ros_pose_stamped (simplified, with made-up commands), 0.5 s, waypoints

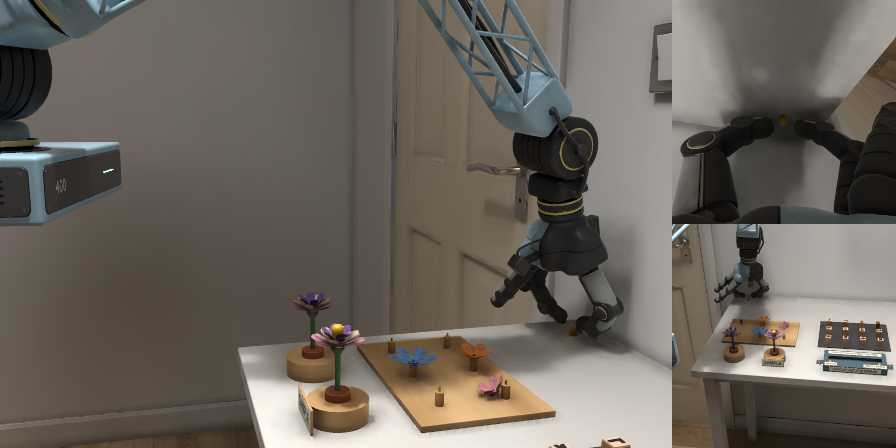R 867 36 17, 22 18 -96, -44 90 7, 22, tips 0 -24 158, 30 123 158, 0 21 160, -30 125 157. Camera 468 -882 329, 5 98 -17, 100 -6 0
pose: {position: {x: 0.8666, y: 0.0355, z: 0.0171}, orientation: {x: -0.217, y: 0.966, z: 0.063, w: 0.127}}
gripper: {position: 0.0225}
thumb: {thumb_x: 0.0000, thumb_y: -0.0244, thumb_z: 0.1577}
index: {index_x: 0.0303, index_y: 0.1231, index_z: 0.1585}
middle: {middle_x: 0.0000, middle_y: 0.0214, middle_z: 0.1598}
ring: {ring_x: -0.0303, ring_y: 0.1249, ring_z: 0.1567}

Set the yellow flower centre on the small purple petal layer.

pose: {position: {x: 0.8685, y: 0.0364, z: 0.0100}, orientation: {x: -0.216, y: 0.966, z: 0.063, w: 0.128}}
gripper: {position: 0.0223}
thumb: {thumb_x: 0.0000, thumb_y: -0.0241, thumb_z: 0.1576}
index: {index_x: 0.0303, index_y: 0.1258, index_z: 0.1565}
middle: {middle_x: 0.0000, middle_y: 0.0213, middle_z: 0.1595}
ring: {ring_x: -0.0303, ring_y: 0.1248, ring_z: 0.1569}
